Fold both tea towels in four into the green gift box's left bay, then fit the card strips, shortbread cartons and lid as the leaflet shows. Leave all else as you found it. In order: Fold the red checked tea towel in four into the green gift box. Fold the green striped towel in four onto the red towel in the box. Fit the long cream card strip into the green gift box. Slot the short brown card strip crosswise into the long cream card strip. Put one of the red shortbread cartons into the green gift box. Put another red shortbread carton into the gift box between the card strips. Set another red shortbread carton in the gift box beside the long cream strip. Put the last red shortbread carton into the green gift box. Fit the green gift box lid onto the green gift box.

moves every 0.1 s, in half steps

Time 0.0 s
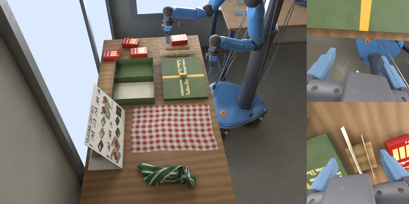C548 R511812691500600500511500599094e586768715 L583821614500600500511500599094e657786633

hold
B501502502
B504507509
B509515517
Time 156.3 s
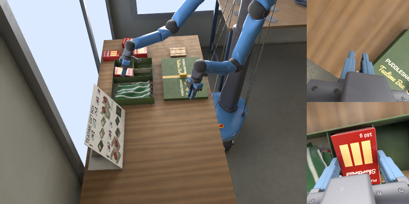C548 R428829623470595499497500600082e517763658 L540812539482598489449500586016e613788584

R498482499502500478500
R500482500501500479500
R503482499499500483500
R502488501499500490500
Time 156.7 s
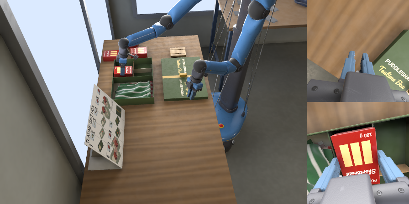C548 R428826623485599499497501600082e508752656 L540812539482598489449500586016e613788584

hold
hold
hold
R503504499
R504512498
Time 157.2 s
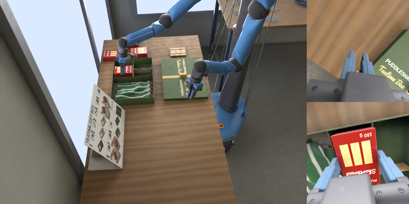C548 R428826623486599499497501600082e507751656 L540812539482598489449500586016e613788584

R503520499
R500522500
R500524500
R500522500500500500510
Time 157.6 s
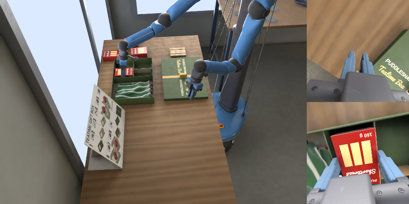C548 R428832623486599499497501600082e505747655 L540812539482598489449500586016e613788584

R500512500500500500504
hold
hold
hold
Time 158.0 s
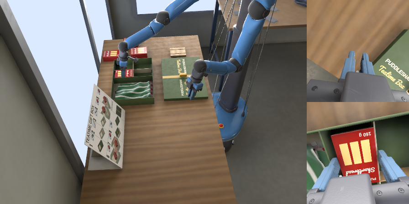C548 R428833623486599499497501600086e503744654 L540812539482598489449500586016e613788584

R502500501
hold
hold
hold
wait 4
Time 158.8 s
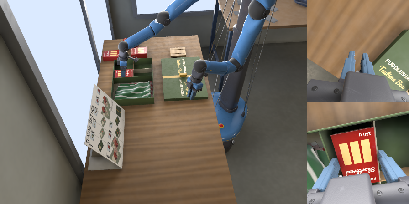C548 R428833623486599499497501600086e504745654 L540812539482598489449500586016e613788584

R501478503
R501454503
R502436508
R503422518
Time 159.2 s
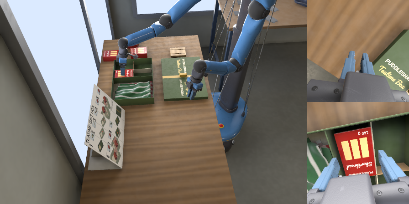C548 R428825624486599499497501600086e508753657 L540812539482598489449500586016e613788584

R504432547501502498500
R505460583500504496503
R508484608500506493500
R509496616500506493500
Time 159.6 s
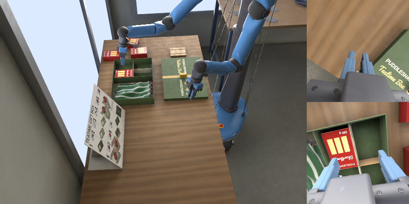C548 R430815640489599499500501600086e512761666 L540812539482598489449500586016e613788584

R508500617500506496500
R509500618500506496500
R510500617501506494500
R509500616501508494500
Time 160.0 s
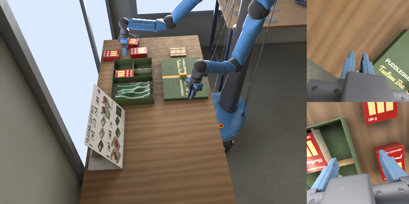C548 R432815666492600499504501600089e515766678 L540812539482598489449500586016e613788584

R507498615500508496500
R509500616500506496504
R509500616500506496500
R510500617501506494500
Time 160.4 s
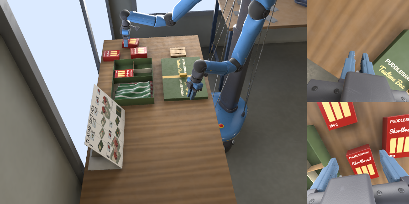C548 R434815692496600499510501600093e515767689 L540812539482598489449500586016e613788584

R509500616501506494500
R509500616500506496500
R507512596501506498500
R504534566501504498500
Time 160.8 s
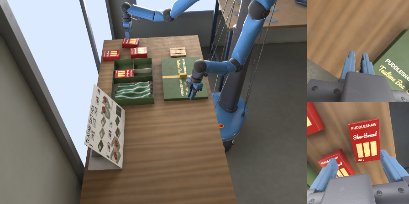C548 R436816716499600499514501599093e514765700 L540812539482598489449500586016e613788584

R502548534
R501550510
R500536500
R501514498
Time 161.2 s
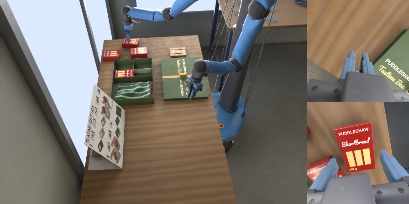C548 R436826721500600500515500599093e514764702 L540812539482598489449500586016e613788584

hold
hold
hold
hold
hold
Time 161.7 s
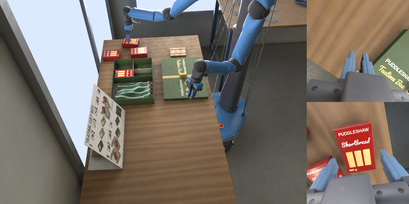C548 R436826721500600500515500599093e514764702 L540812539482598489449500586016e613788584

R498500499
hold
hold
R500500500
R500514500
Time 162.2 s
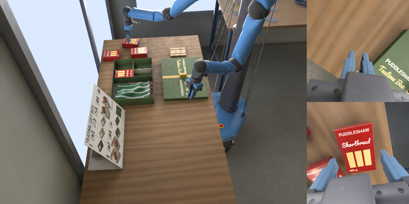C548 R436826720500600500515500599093e514764702 L540812539482598489449500586016e613788584

R503528499
R503530499
R500526500
R500522500
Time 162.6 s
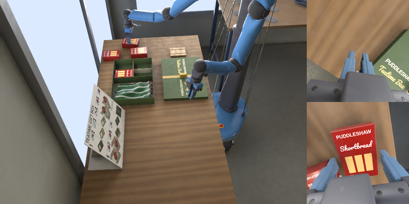C548 R436833720500600500515500599093e513764702 L540812539482598489449500586016e613788584

R500520500
R500512500
hold
hold
R502498501500500500460
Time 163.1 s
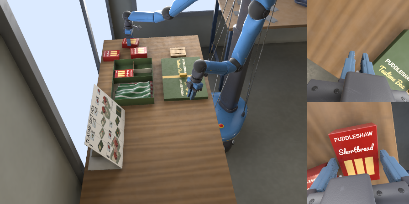C548 R436835720500600500515500599093e513763702 L540812539482598489449500586016e613788584

R502498501500500500460
R500500500500500500460
hold
R500500500500500500490
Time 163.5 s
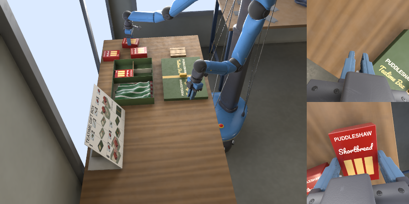C548 R436835720500600500515500599082e513763702 L540812539482598489449500586016e613788584

R500500500500500500490
R500500500500500500490
R500500500500500500490
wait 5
R500472500
R500440500
R499416494
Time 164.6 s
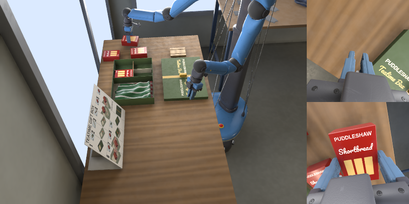C548 R436827720500600500515500599082e514764702 L540812539482598489449500586016e613788584

R501410484
R496426453501498498500
R492452422501494498500
R487476398500492500500
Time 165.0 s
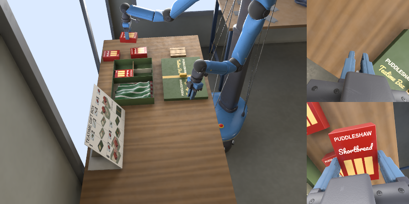C548 R435813708500600500512500599082e513765697 L540812539482598489449500586016e613788584

R488492389500492500500
R489500388498492499500
R488498389497492501500
R490496390499492502500
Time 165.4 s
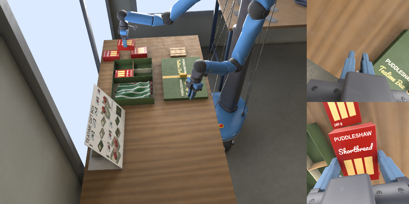C548 R432813683500600500506500600082e511764686 L540812539482598489449500586016e613788584

R490496390500492500500
R488498389500492500500
R488498389500492500500
R488498389499494502500
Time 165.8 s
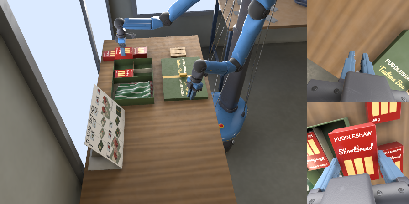C548 R429813658500600500500500600082e508759675 L540812539482598489449500586016e613788584

R487500398497494501500
R492512432
R498522468500498500500
R501518491
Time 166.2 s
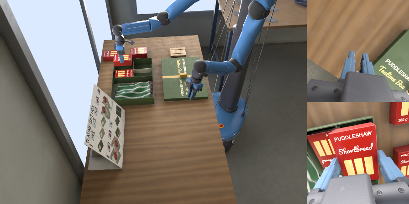C548 R427817645501600500497500600082e504752667 L540812539482598489449500586016e613788584

hold
hold
hold
hold
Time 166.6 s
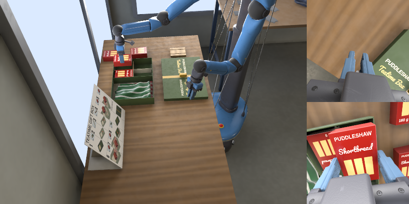C548 R427817645500600500497500600082e504752667 L540812539482598489449500586016e613788584

hold
R500512500
R500526500499498502500
R500530500
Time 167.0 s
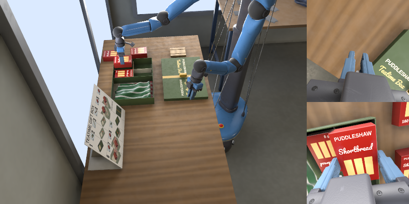C548 R427821645500600500496500600082e504752667 L540812539482598489449500586016e613788584

R499528502500500500500
R501520498
R505514496
R508512495
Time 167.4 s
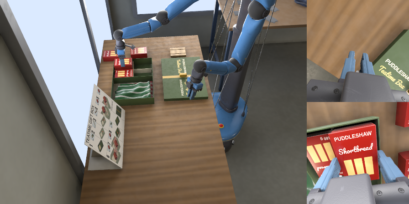C548 R428826645500600500496500600082e503750666 L540812539482598489449500586016e613788584

R506512494
R501514494
R500518496
R501520498
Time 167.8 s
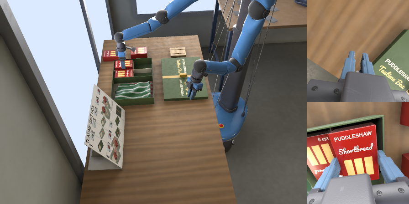C548 R428830644500600500497500600082e502748665 L540812539482598489449500586016e613787584

R500520500500500500510
R500510500500500500504
hold
hold
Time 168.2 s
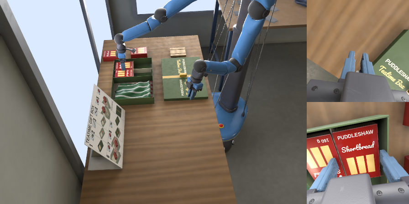C548 R428832644500600500497500600091e500745665 L540812539482598489449500586016e613788584

hold
hold
hold
hold
R500474500
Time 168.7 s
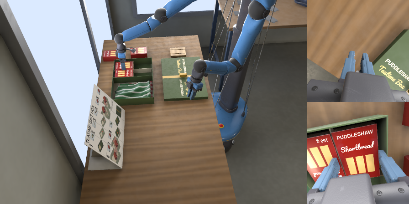C548 R428832644500600500497500600086e500745665 L540812539482598489449500586016e613788584

R502446501
R512428507
R523424519500498500503
R547448538500494500500
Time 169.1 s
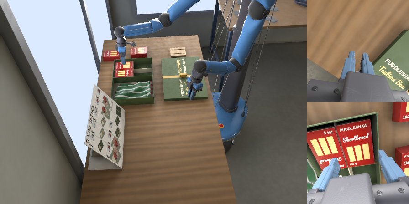C548 R430818646499600500496500600086e508757668 L540812539482598489449500586016e613788584

R569476556500492500505
R583492567500492500500
R588498571499492502504
R592500573500492504500
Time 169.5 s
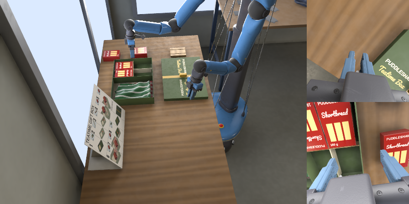C548 R447815659498600499490501599094e525774676 L540812539482598489449500586016e613788584

R590502572499492509500
R570520557501494503500
R545542537502496492500
R522552518505498489500
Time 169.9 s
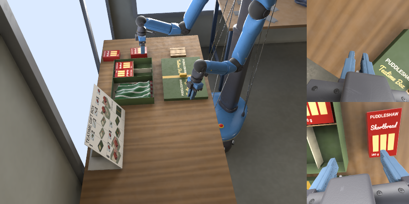C548 R463819671496600499485501599094e541783682 L540812539482598489449500586016e613787584

R506550506502500492500
R500532500500500496500
R502512501
hold
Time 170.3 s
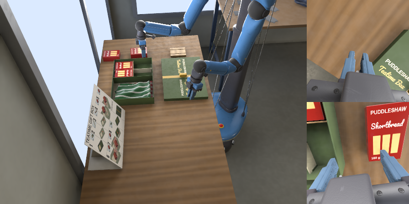C548 R463826672500600500485500599094e541783682 L540812539482598489449500586016e613788584

hold
hold
hold
R490500517500502500500
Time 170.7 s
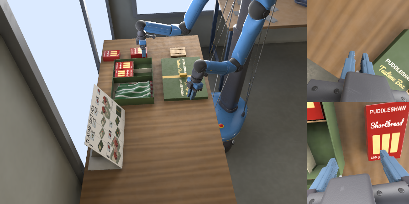C548 R463826672500600500485500599094e541783682 L540812539482598489449500586016e613788584

R477498537500504500500
R466498555500508500500
R462500561500510500500
R466500555500508500500
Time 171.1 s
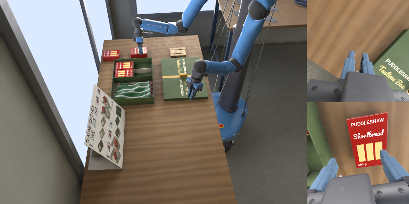C548 R457826683500600500490500600094e536781685 L540812539482598489449500586016e613788584

R476498539
R487498520502502501500
hold
hold
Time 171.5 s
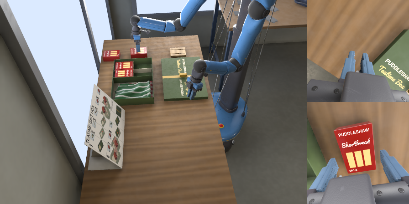C548 R453826688500600500492500600094e533779687 L540812539482598489449500586016e613788584

hold
R500514500
R500530500
R500532500
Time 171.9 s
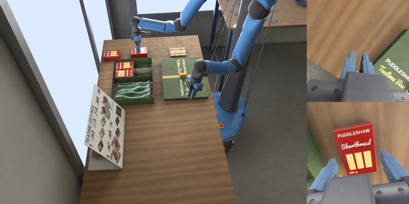C548 R454830688500600500492500600094e533780687 L540812539482598489449500586016e613788584

R500526500
R503522499
R503520499
R502512501
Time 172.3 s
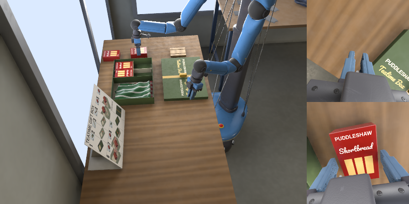C548 R454835688500600500492500600094e534780687 L540812539482598489449500586016e613788584

hold
R500500500
R500500500499500502460
R500500500500500500460
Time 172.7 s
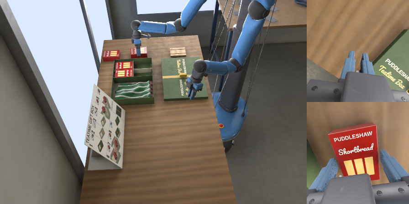C548 R454836688500600500492500600094e534780687 L540812539482598489449500586016e613788584

R500498500500500500460
hold
R500500500500500500460
R500500500500500500490
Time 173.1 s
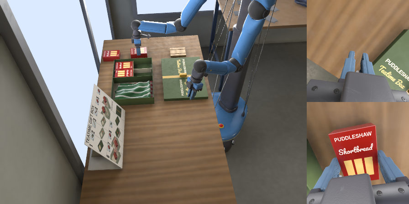C548 R454835688500600500492500600082e534780687 L540812539482598489449500586016e613787584

R500500500500500500490
R500500500500500500490
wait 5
R500476500
R500448500
R501426498499500502500
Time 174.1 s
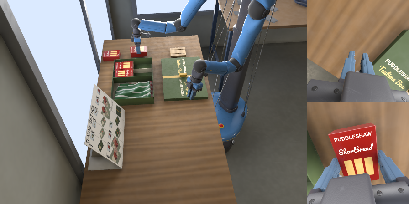C548 R453830688499600500492500600082e533780687 L540812539482598489449500586016e613788584

R502416492500500504500
R505424468500500507500
R510442438499502509500
R512470416499502506500
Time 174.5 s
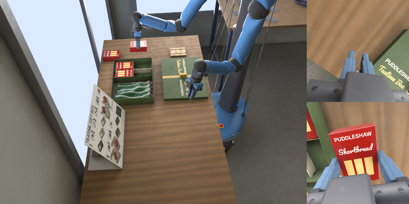C548 R455814681494600500493500600082e534780685 L540812539482598489449500586016e613788584

R515490403
R515498399497502501500
R515498399
R514498401498502496500
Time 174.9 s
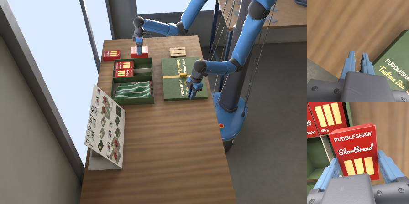C548 R458813659493600499494501600082e536780677 L540812539482598489449500586016e613788584

R514498401500502493500
R515498399501502491500
R515498399502502492500
R516498402
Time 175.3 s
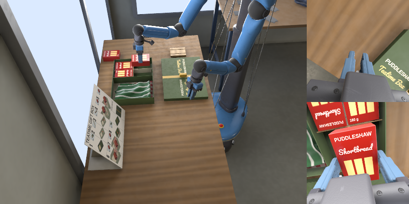C548 R461813636499600500496500600082e532776667 L540812539482598489449500586016e613788584

R515500411
R510514442
R505524477
R500518496
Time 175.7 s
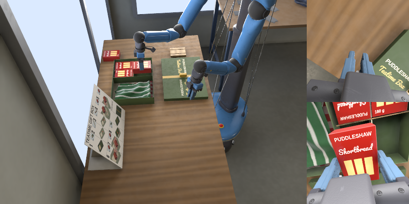C548 R463816623499600501496499600082e531774661 L540812539482598489449500586016e613788584

hold
hold
hold
hold
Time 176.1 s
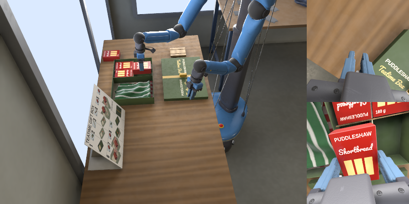C548 R463817623499600500496500600082e531774661 L540812539482598489449500586016e613788584

hold
R502498501
hold
hold
hold
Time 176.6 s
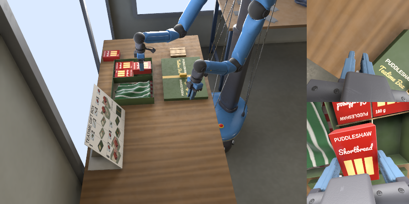C548 R463817623499600500496500600082e531775662 L540812539482598489449500586016e613788584

R503512499
R503526499500502500500
R504532500
R503530499
